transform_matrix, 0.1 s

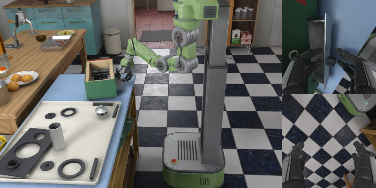R 65 -597 724, 0 0 -100, 69 72 0, 126, tips 18 -74 147, 18 74 147, -18 74 147, -18 -74 147. L 504 -83 828, 34 11 -93, -90 -24 -36, 38, tips 19 27 147, 18 -27 146, -18 -27 147, -18 31 147. Base. Camera 142 1792 1756, 11 -86 -49, -99 -10 -5
right matrix: -0.722 0.692 -0.002 0.065 0.692 0.722 0.005 -0.597 0.004 0.002 -1.000 0.724; gripper: 0.126; thumb: 0.018 -0.074 0.147; index: 0.018 0.074 0.147; middle: -0.018 0.074 0.147; ring: -0.018 -0.074 0.147
left matrix: 0.263 -0.901 0.345 0.504 -0.965 -0.240 0.108 -0.083 -0.015 -0.361 -0.932 0.828; gripper: 0.038; thumb: 0.019 0.027 0.147; index: 0.018 -0.027 0.146; middle: -0.018 -0.027 0.147; ring: -0.018 0.031 0.147
base: 0.000 0.000 0.000

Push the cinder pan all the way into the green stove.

right matrix: -0.722 0.692 -0.001 0.065 0.692 0.722 0.004 -0.597 0.004 0.002 -1.000 0.724
left matrix: 0.263 -0.901 0.345 0.504 -0.965 -0.240 0.108 -0.083 -0.015 -0.361 -0.932 0.831; middle: -0.018 -0.028 0.146; ring: -0.018 0.028 0.147
